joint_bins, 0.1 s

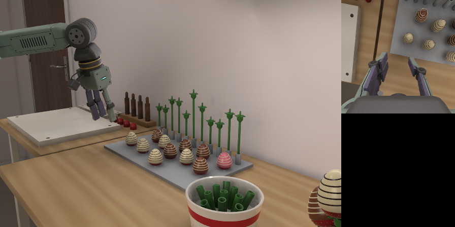R joints -74 109 71 117 79 90 122, 678 90 121, 26 8 -96, 20 -98 -3, 50. Torso joints 611. Base. Camera 241 -784 358, 60 76 -24, 78 -62 -1

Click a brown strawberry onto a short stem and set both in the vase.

138 129 134 121 138 122 122 107 128 128 128 128
